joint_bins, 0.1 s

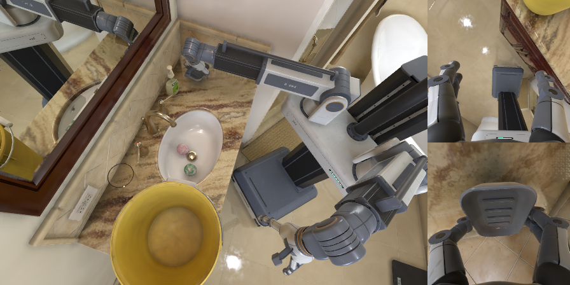R joints 43 90 163 -26 -89 12, 406 -649 953, -29 -33 -90, 59 -80 10, 75, tips 0 -46 145, 12 45 147, -12 48 147. L joints 1 111 79 0 -104 90, 548 173 1109, 13 0 -99, 0 -100 0, 126, tips 0 75 145, 12 -74 147, -12 -74 147. Torso joints 661. Camera 746 45 1736, -26 -34 -90, -89 45 9

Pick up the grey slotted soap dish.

122 130 121 129 128 147 122 128 128 128 128 128 128 128 128 128 128 128 128 128 128 128 255 128 128 128 128 128 128 128 128 128 128
